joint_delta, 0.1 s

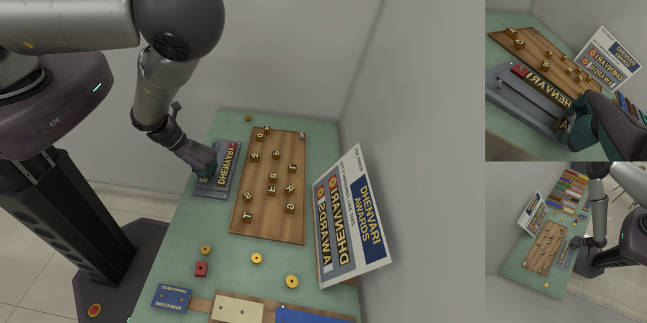R joints 1 84 27 127 22 -73 -25, 340 148 44, 1 0 -100, 100 6 1, 12, tips 15 27 124, 15 62 126, 7 45 64, -10 42 58, -22 41 52. Torso joints 867. Base. Camera 546 -294 610, -14 67 -73, 98 22 1

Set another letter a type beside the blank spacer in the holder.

R498512493490492499504488t501509498i501491498m500500500r499500500l501499500 B500500500
